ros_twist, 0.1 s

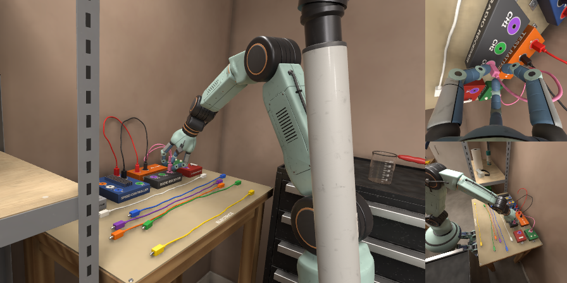R 560 -188 66, 50 2 -87, 87 1 50, 24, tips 0 -20 146, 18 10 146, -18 10 146. Base. Camera -112 595 356, 53 -83 -19, -83 -55 8

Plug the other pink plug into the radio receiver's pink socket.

twist: {linear: {x: 0.019, y: -0.005, z: 0.028}, angular: {x: -0.10, y: 1.11, z: -0.02}}
gripper: {position: 0.019}
thumb: {thumb_x: 0.000, thumb_y: 0.028, thumb_z: 0.010}
index: {index_x: -0.026, index_y: -0.013, index_z: -0.002}
middle: {middle_x: 0.026, middle_y: -0.017, middle_z: 0.000}
cmd_vel: {linear: {x: 0.000, y: 0.000}, angular: {z: 0.00}}
